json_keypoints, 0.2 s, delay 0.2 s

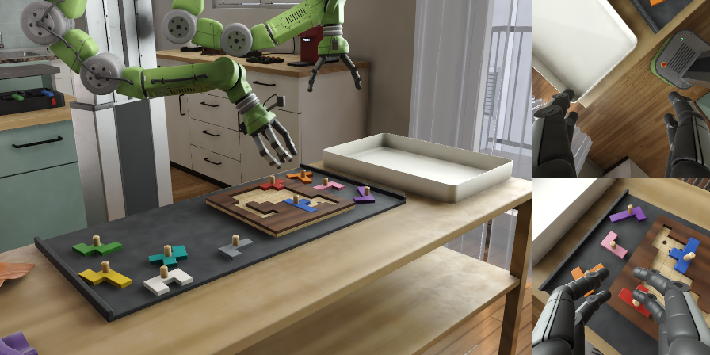R 461 32 93, 55 19 -82, 33 -94 0, 33, tips 18 -24 147, 18 24 147, -18 24 147, -18 -24 147. L 400 408 216, 9 -7 -99, -85 -52 -4, 126, tips 18 74 147, 18 -74 147, -18 -74 147, -18 74 147. Base. Camera 1186 -1064 484, -55 77 -32, 82 58 -2
{"right": {"points": [395.7, 9.0, 191.3, 452.5, 57.0, 93.5, 469.8, 7.1, 93.3], "thumb": [18.4, -24.5, 147.1], "index": [18.4, 24.4, 146.8], "middle": [-18.4, 23.7, 146.7], "ring": [-18.4, -23.8, 146.6]}, "left": {"points": [388.7, 416.6, 335.2, 337.9, 369.6, 213.0, 462.3, 445.9, 219.2], "thumb": [18.4, 74.0, 146.6], "index": [18.4, -74.1, 146.5], "middle": [-18.4, -74.1, 146.5], "ring": [-18.4, 74.1, 146.5]}, "base": [0.0, 0.0, 0.000]}

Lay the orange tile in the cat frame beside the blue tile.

{"right": {"points": [409.6, 76.6, 191.2, 465.5, 125.0, 93.2, 483.6, 76.3, 93.2], "thumb": [18.4, -24.1, 147.1], "index": [18.4, 23.8, 146.9], "middle": [-18.4, 24.1, 146.9], "ring": [-18.4, -23.9, 146.6]}, "left": {"points": [389.4, 417.3, 334.6, 338.6, 370.3, 212.4, 463.0, 446.6, 218.6]}, "base": [0.0, -0.1, 0.000]}
